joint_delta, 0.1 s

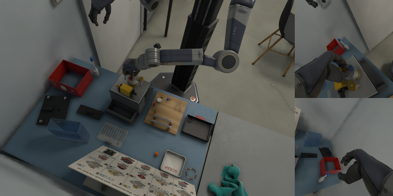R joints 54 13 -49 128 -1 -85 13, 458 -271 411, 25 -7 -97, 93 -25 26, 29, tips 15 24 124, 24 69 126, 7 69 125, -10 40 66, -21 39 60. L joints 22 48 -79 73 68 -55 -37, 482 -34 233, 0 1 -100, -22 98 1, 6, tips 16 -36 124, 24 -56 125, 6 -59 125, -10 -41 59, -21 -40 53. Torso joints 809. Base. Camera 898 404 1068, -38 -30 -88, -67 74 4

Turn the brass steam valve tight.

R500501500499501500501499t500500500i500501499m500500500r500500500l500500500 L418554546357678388179494t499489496i499505498m500506497r500499498l500499498 B500500500
